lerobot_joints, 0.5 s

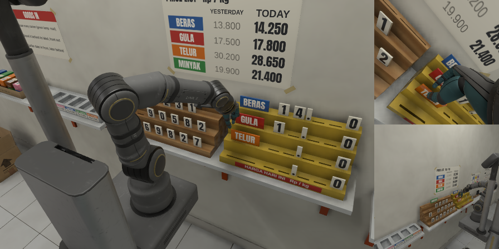R joints -7 -22 -35 136 9 25 -33, 383 -132 1025, 7 -1 -100, 99 -8 7, 6, tips 13 26 105, 13 53 106, 5 36 62. Torso joints 542. Base. Camera -345 -439 1585, 68 46 -57, 51 -86 -9
{"j1.pos": -7.4, "j2.pos": -21.5, "j3.pos": -35.2, "j4.pos": 135.6, "j5.pos": 9.0, "j6.pos": 24.8, "j7.pos": -32.7, "grip.pos": 7, "thumb_x.pos": 12.7, "thumb_y.pos": 26.2, "thumb_z.pos": 104.6, "index_x.pos": 12.7, "index_y.pos": 52.6, "index_z.pos": 105.8, "middle_x.pos": 5.4, "middle_y.pos": 36.2, "middle_z.pos": 62.3, "t1.pos": 542.0, "forward.pos": 0.0, "left.pos": 0.0, "turn_left.pos": 0.0}

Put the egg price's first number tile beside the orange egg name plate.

{"j1.pos": 4.5, "j2.pos": -25.3, "j3.pos": 2.2, "j4.pos": 137.2, "j5.pos": -1.1, "j6.pos": 27.7, "j7.pos": 2.6, "grip.pos": 7, "thumb_x.pos": 12.9, "thumb_y.pos": 26.0, "thumb_z.pos": 104.6, "index_x.pos": 12.4, "index_y.pos": 52.8, "index_z.pos": 105.8, "middle_x.pos": 5.4, "middle_y.pos": 36.2, "middle_z.pos": 62.3, "t1.pos": 542.0, "forward.pos": 0.1, "left.pos": 0.0, "turn_left.pos": 0.0}
